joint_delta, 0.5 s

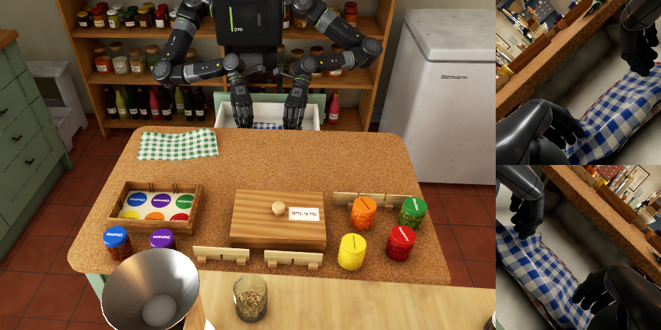R joints 58 20 -71 115 11 -83 61, 484 32 771, 22 7 -97, 93 30 23, 40, tips 15 20 124, 21 75 125, 4 74 125, -13 75 122, -28 77 109. L joints 44 57 -54 127 20 -61 55, 489 190 769, 26 -5 -97, -94 23 -26, 41, tips 15 -19 125, 21 -75 126, 4 -75 125, -12 -75 122, -28 -77 109. Torso joints 190. Base. Camera 1664 186 1590, -75 -10 -66, -11 99 -3

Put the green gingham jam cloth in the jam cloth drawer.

R509487511495522469500512t500494500i500506500m500506500r500506500l500506500 L521512499499560507465515t500508500i500493500m500493500r500493500l500492500 B500500500
